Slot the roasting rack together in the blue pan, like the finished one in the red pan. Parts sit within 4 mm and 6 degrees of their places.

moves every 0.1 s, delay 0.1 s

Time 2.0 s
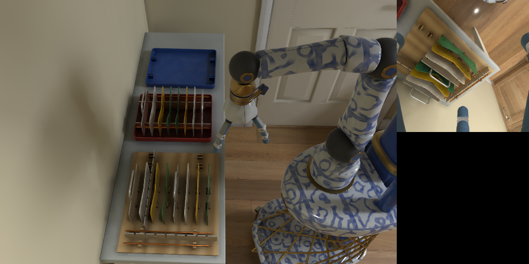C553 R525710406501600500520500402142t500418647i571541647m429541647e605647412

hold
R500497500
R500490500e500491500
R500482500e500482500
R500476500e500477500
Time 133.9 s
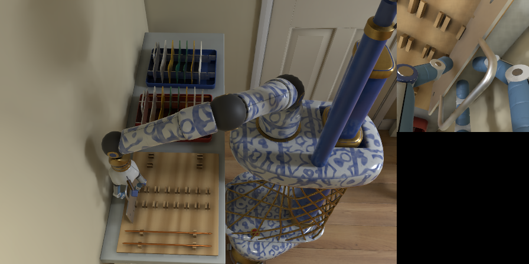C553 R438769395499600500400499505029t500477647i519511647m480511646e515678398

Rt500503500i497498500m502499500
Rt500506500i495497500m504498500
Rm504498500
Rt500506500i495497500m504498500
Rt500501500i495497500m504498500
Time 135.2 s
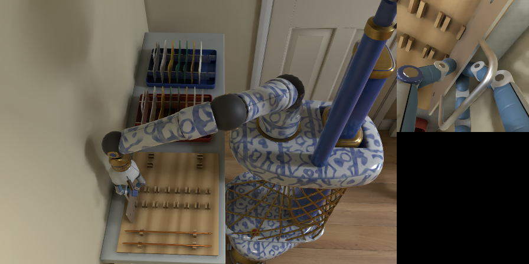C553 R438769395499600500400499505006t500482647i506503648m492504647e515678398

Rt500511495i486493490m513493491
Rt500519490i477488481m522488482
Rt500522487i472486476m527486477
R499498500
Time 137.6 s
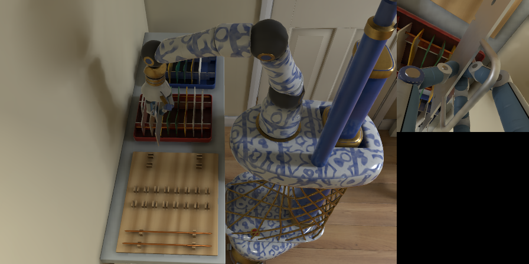C553 R464734450493600499400493505000t500487645i504500645m494500645e539642425

R522499553
R522499553
R522499553
R523500552e498498516
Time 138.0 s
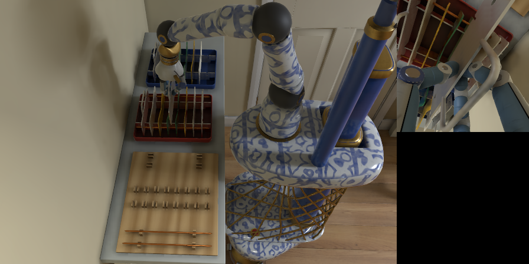C553 R473734472493600499400493505000t500487645i504500645m494500645e542638436

R522500552
R522500552501501499500
R522499552
R523499552
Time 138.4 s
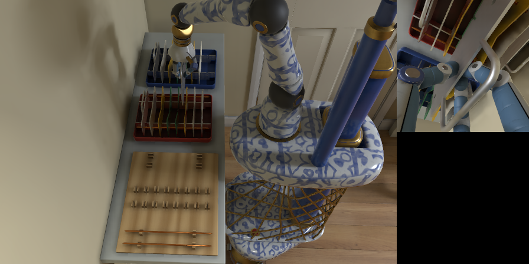C553 R483734493493600499400493506000t500487645i504500645m494500645e540637443

R523500552e483506517
R523500553e479508518
R522500552
R522501552
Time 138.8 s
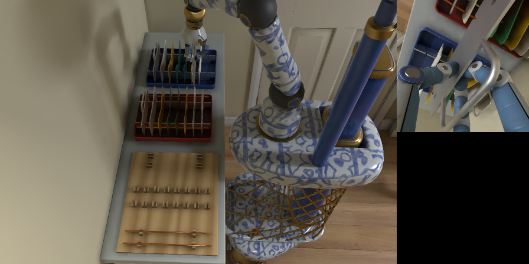C553 R492734515493600499400493506000t500487645i504500645m494500645e534639451

R521504551500501500500
R520508550
R517515546e478519533
R513521540
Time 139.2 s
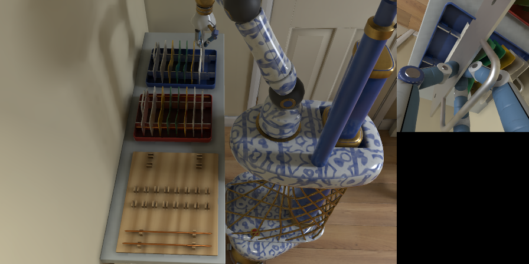C553 R501736536493600499400493507000t500487645i504500645m494500645e525644464

R507522529
R504518518
R501510508
hold
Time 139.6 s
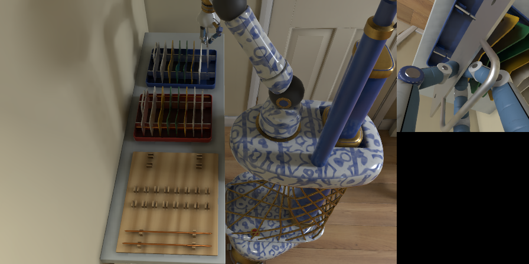C553 R505744550493600499400493507000t500487645i504500645m494500645e519652476

hold
hold
R500510500500501502500
R499521500499501504500
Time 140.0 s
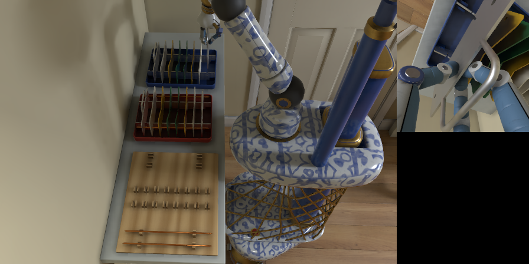C553 R505745550493600499400493507000t500487645i504500645m494500645e519652476

R500528500499501504500
R500530500499500502500
R500527499
R500521499
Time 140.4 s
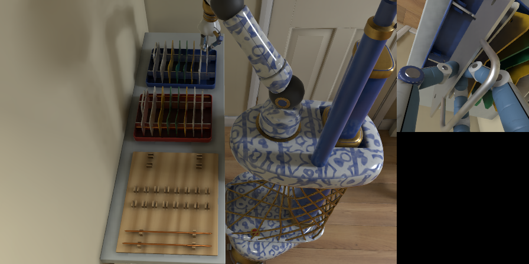C553 R504756550489599498401489508000t500487645i504500645m494500645e517655481

R501517500e493508505
R500517500
R500517500
R500514499
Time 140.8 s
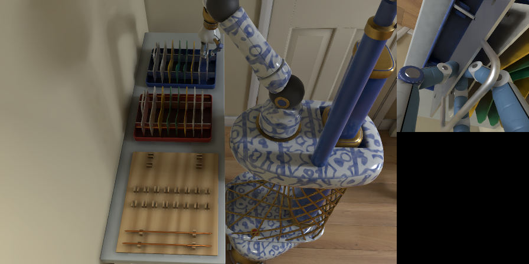C553 R504764550488599498401489508000t500487645i504500645m494500645e515658484

R500508499
R500503500
hold
Rt500519489
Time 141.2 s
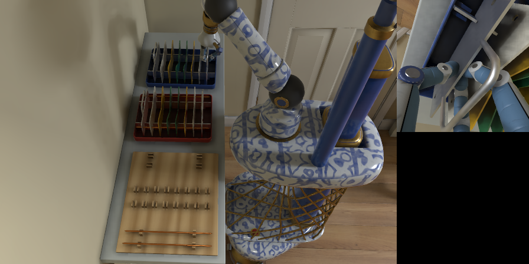C553 R504768550488599498401489508000t500487644i504500645m494501645e514660485

Rm526488479
Rt500514493i481491485m519492486
Rt500504499i497501496m504501496
Rt500497502i509507501m493507501
Rt500496502i510507502m492507502
Rt500496502i509505502
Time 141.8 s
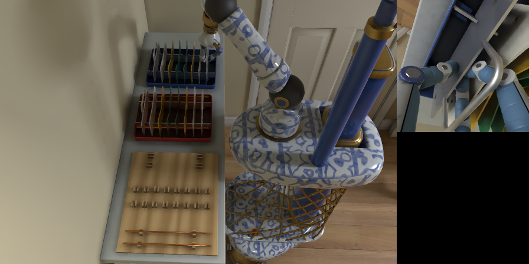C553 R504768550489599498401489508007t500486646i508504645m491505645e514660485

hold
hold
Rt500500499
hold
hold
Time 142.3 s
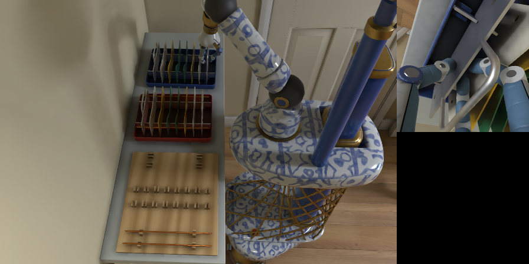C553 R504768550488599498401489508018t500483647i515508647m486508647e514660485

hold
R500499500
R499492500500500497500
R498484500501500493500
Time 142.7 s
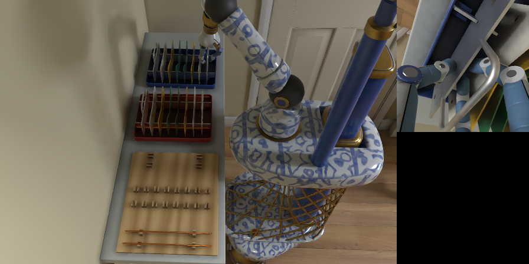C553 R504768550488599498401489508018t500483646i515508647m486508647e514660485

R498479499501499492500
R498475500501499493500
R499467500
R499462500e506489488
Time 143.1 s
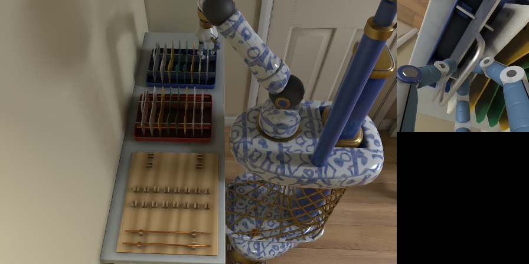C553 R504760550498600499400498507018t500483646i515508647m486508647e512659480

R500465500
R500474500
R500486500
hold
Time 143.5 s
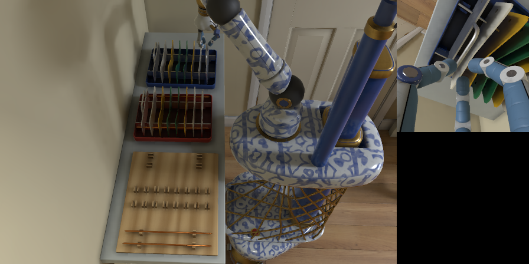C553 R504746550499600500400499507018t500483646i515508647m486508647e515654476

hold
hold
Rt500500501
Rt500491504i508505503m492505503
Rt500473506i526515506m474515506
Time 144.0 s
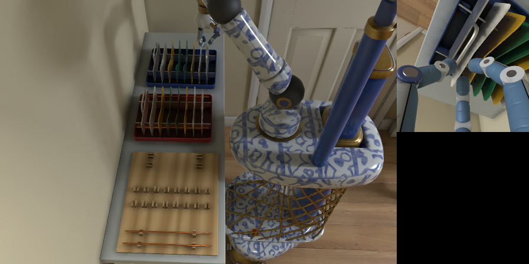C553 R504745550499600499400499507019t500482647i515508647m485509647e516654476

Rt500452503i543525503m456525503
Rt500450498i546527497m454527497
Rt500465495i533519494m467519494
Rt500481495
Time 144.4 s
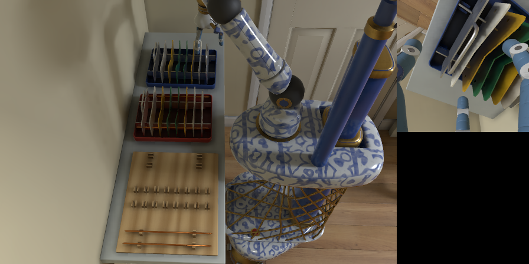C553 R504745550499600499400499507124t500430651i560535651m440535651e516654476

Rt500491497
hold
R500499498t500506499i498499499m502499499
R499497489t500513500i493496499m507496499
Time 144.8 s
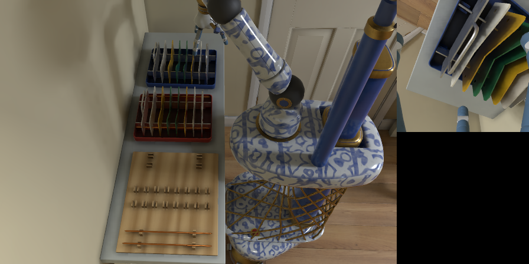C553 R504745550499600499400499507142t500417647i571541647m429541647e516654476

R498496477500499500500t500512499i491495499m509494499
R496496464500495499500t500510500i491495500m509495500
R494498455500490499500t500507500i490494500m510494500e514483467
R493499449500487500500t500505500i490494500m510494500e519482465
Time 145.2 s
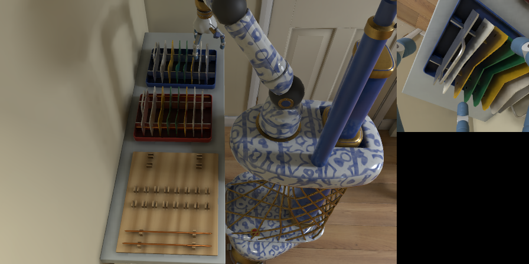C553 R503744539500600500400500502121t500433647i560534647m440535647e518650469

R492500445500486500500t500504500i490494500m510494500
R492500443499486500500t500505500i490494500m510494500
R491500442499486500500t500507500i490494500m510494500
R491500443499486499500t500508500i490494500m510494500
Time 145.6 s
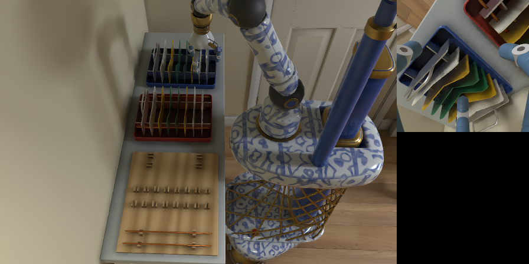C553 R499744516499600500402499482097t500439647i547527647m453527647e529642455

R492500443500486499500t500509500i490494496m510494496e534488484
R492500442500486500500t500509500i489494492m510494492e534489490
R492500441499486500500t500508500i489494488m511494488
R491500442499486500500t500509498i490494490m510494490
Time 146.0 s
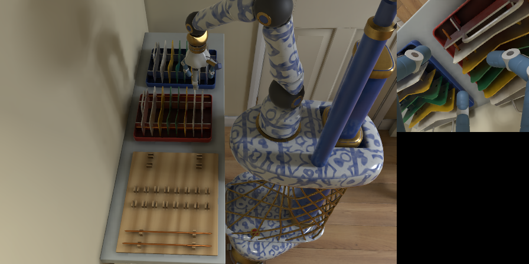C553 R496745492500600500407500462068t500450647i533519641m466519641e544636448

R491500442499486500500t500511493i491495494m510495494
R492500442499485500500t500512489i491495498m509495498
R492500442499486500500t500512489i494497499m506497499
R492500442499486500500t500510492i495497499m505497499
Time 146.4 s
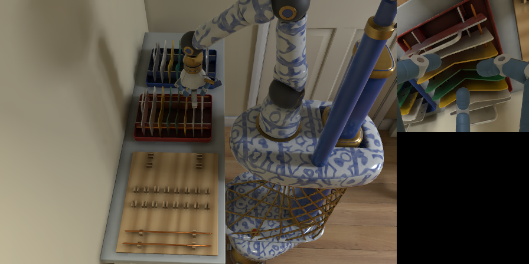C553 R492745468500600500417500443041t500465638i522513633m478513633e554633449

R492500441498486500500t500508497i496498500m504498500
R492501441498486500500t500506499i497498500m503498500
R492501442499486500500t500505500
R492501441499485500500t500504500
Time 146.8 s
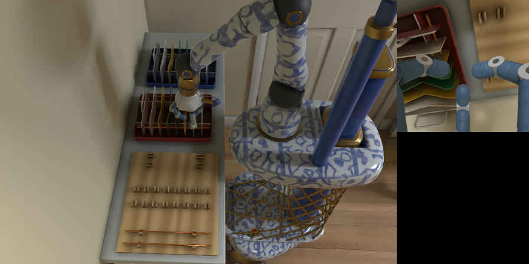C553 R489745444500600500431500428028t500475633i518510633m483510633e554634445

R492501442499485500500t500502499i499499499m502499499e493507470
R492501442499486500500t500504498i496498497m505497497
R491501441499486500500t500501500i499500500m500500499
R492501442499486499500t500502500i497499499m502499499
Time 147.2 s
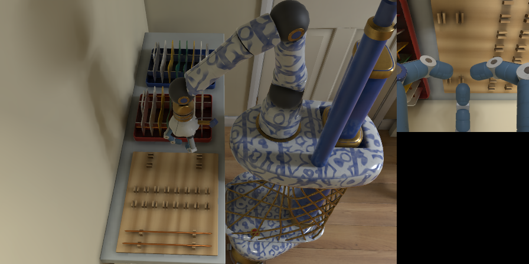C553 R486746419500600501447501415021t500479631i515509631m486508631e551636433

R492501442499486499500t500501501i502501501m497501501
R492501442499486500500i502501501m498501501e492513469
R491501442498485500500e492515468
R492502442498485500500
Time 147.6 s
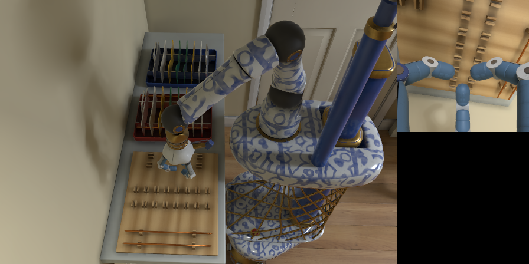C553 R482746395501600501465501406022t500480632i516509632m484509632e547641421

R492502443499486500500
R492503448499485500500
R493507454499484500500
R493519460499488500500
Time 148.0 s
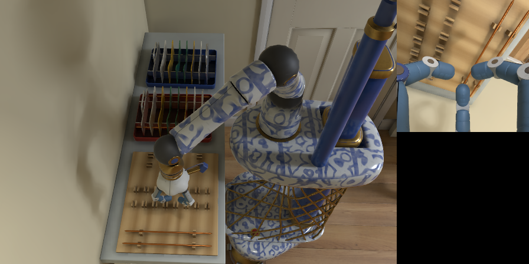C553 R479746373501600501487501401023t500480632i517510632m483509632e543648408

R494531464499494500500
R496542477499498500500e488526476
R498546490e490523481
R499540498e491517488
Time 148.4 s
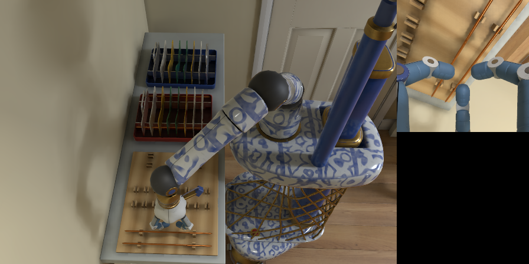C553 R477760360501600501495501400023t500481632i517510632m483510632e538658398

R499529501e493511493
R499515501
hold
hold
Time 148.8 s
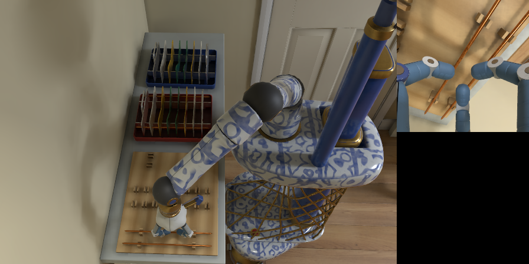C553 R477770360501600500495500400023t500481632i517510632m483510632e535664394

hold
R500507500
R501514500
R501518499
R500517500
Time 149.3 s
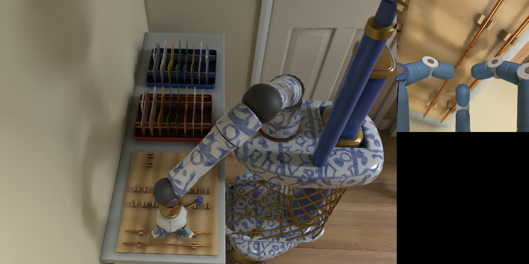C553 R477773360501600500495500400023t500481632i517510632m483510632e534665394

R500515500
R500513500
R501508500
hold
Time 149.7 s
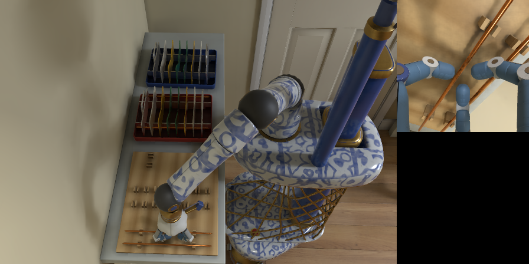C553 R477780360501600500495500400023t500481632i517510632m483510632e532669392

hold
hold
Rt500505500i496498500m504498500
hold
Rt500505500i496497500m504498500
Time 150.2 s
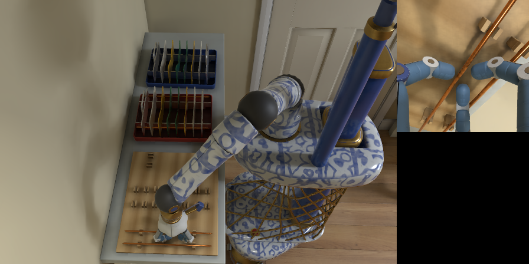C553 R477781360501600500495500400021t500482632i516509633m484509632e532669392

Rt500504500i496497500m504498500
Rt500504500i496497500m504498500
Rt500499500i496498500m504498500
Ri495498500m504498500
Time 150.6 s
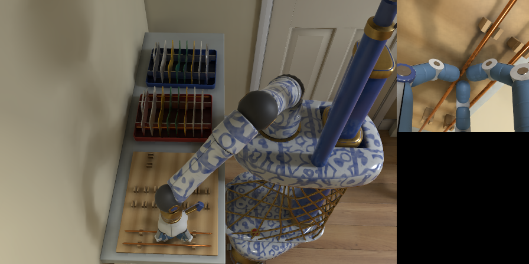C553 R477780360501600500495500400010t500487633i511506633m489507632e532669392

Ri495498500m504497500
Ri495497500m504497500
Rm504497500
Rt500506497i494496494m506497495
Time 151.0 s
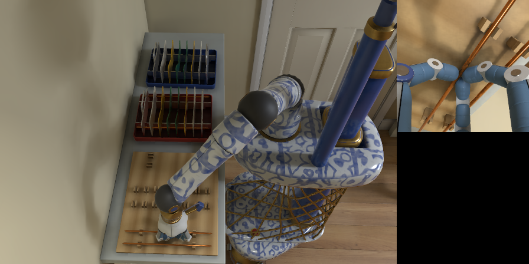C553 R477780360501600500495500400005t500485633i506504633m493504633e532669392

Rt500511493i487493487m513493488
Rt500515490i482490481m517491482
Rt500511492i485492485m515492486
R500495500t500512493i484491486
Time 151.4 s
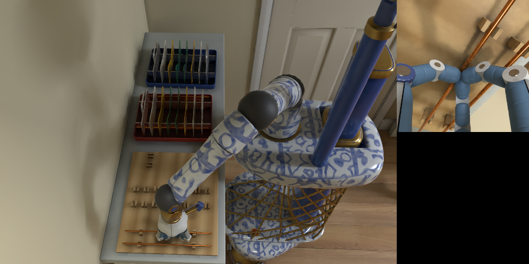C553 R477780360501600500495500400000t500488631i505503632m494503631e532669392

R500485500t500512492i484491485m516491486
R500477500i483490484m516491485
R500472500t500513491m517490484
R500467501i482490483e510486507
